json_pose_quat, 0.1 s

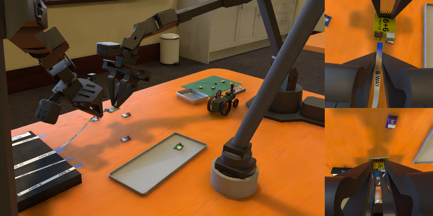R 351 7 847, 0 52 -86, -100 1 0, 15. L 356 68 831, -5 -52 -85, -100 -1 6, 6. Camera -223 553 1182, 55 -72 -41, -79 -61 1
{"right": {"position": [0.351, 0.007, 0.847], "rotation": [0.190, -0.679, 0.684, 0.189], "gripper": 0.015}, "left": {"position": [0.356, 0.068, 0.831], "rotation": [0.209, 0.690, -0.672, 0.170], "gripper": 0.006}}

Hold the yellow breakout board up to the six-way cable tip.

{"right": {"gripper": 0.010}, "left": {"position": [0.357, 0.067, 0.832], "rotation": [0.209, 0.690, -0.672, 0.171], "gripper": 0.001}}
